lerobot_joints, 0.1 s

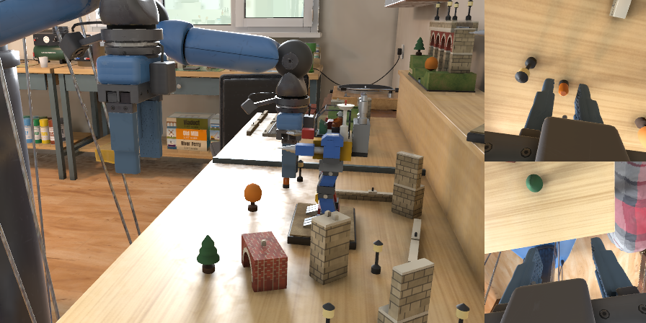R joints 1 -21 128 0 -107 -1, 299 -221 978, 0 0 -100, 0 -100 0, 60. L joints -4 3 81 0 -84 4, 444 189 841, 0 0 -100, 0 -100 0, 27. Torso joints 832. Base. Camera 540 -748 1138, -20 94 -29, 98 20 0
{"right_j1.pos": 1.4, "right_j2.pos": -20.9, "right_j3.pos": 127.8, "right_j4.pos": -0.1, "right_j5.pos": -107.0, "right_j6.pos": -1.4, "right_grip.pos": 64, "left_j1.pos": -4.1, "left_j2.pos": 2.7, "left_j3.pos": 81.1, "left_j4.pos": 0.0, "left_j5.pos": -83.9, "left_j6.pos": 4.0, "left_grip.pos": 29, "t1.pos": 832.4, "forward.pos": 0.0, "left.pos": 0.0, "turn_left.pos": 0.0}

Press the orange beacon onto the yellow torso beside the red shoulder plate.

{"right_j1.pos": 1.4, "right_j2.pos": -20.9, "right_j3.pos": 127.8, "right_j4.pos": -0.1, "right_j5.pos": -107.0, "right_j6.pos": -1.4, "right_grip.pos": 64, "left_j1.pos": -4.1, "left_j2.pos": 3.2, "left_j3.pos": 78.6, "left_j4.pos": 0.0, "left_j5.pos": -81.8, "left_j6.pos": 4.0, "left_grip.pos": 29, "t1.pos": 832.4, "forward.pos": 0.2, "left.pos": 0.0, "turn_left.pos": 0.0}
